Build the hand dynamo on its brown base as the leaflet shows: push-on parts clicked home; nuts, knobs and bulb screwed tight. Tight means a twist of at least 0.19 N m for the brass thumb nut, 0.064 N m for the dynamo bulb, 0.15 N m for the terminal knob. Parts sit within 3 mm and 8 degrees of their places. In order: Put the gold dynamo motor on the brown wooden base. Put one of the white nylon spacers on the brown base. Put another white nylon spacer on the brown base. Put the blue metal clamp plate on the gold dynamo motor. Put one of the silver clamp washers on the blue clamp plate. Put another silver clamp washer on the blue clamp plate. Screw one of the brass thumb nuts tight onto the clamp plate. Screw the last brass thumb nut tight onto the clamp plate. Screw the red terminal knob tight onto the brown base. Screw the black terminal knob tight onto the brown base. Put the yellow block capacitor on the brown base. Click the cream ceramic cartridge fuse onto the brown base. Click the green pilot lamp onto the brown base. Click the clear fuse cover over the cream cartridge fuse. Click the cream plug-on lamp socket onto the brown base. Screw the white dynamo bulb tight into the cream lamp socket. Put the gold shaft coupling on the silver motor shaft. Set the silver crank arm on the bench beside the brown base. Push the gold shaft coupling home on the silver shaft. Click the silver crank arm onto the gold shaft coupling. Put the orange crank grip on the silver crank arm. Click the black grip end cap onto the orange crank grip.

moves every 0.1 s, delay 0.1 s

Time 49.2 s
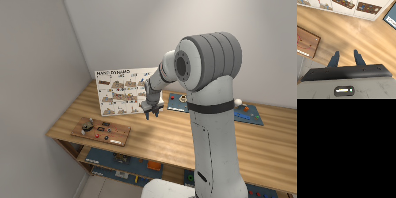C545 R507656370499600500593501538046e525532307

R559502509501492499500
R559502508501492499500
R559503508500491499500
R559503508500491500500
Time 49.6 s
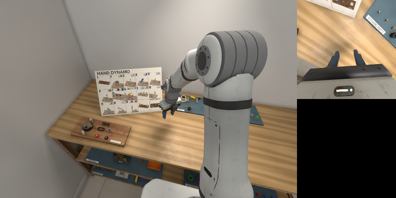C545 R531657373499600500588500548046e536532309

R559503509500492500500
R559502509500492499500
R558502508500492499500
R558503508500492499500
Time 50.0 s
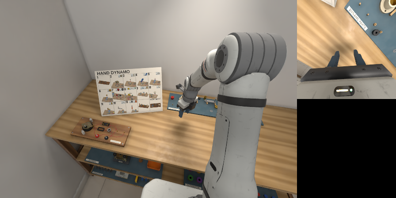C545 R555658377500600500581501559046e548533312

R559503508500492500500
R559503508500491500500
R559503509501491499500
R559503508501492499500
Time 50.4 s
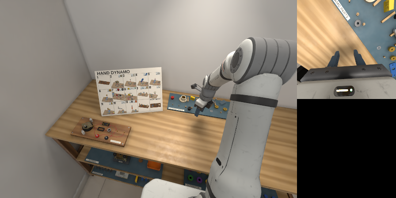C545 R579660380499600500573501568046e559537315

R559503508500492499500
R559503508500492500500
R558504509500492500500
R558504508500492499500
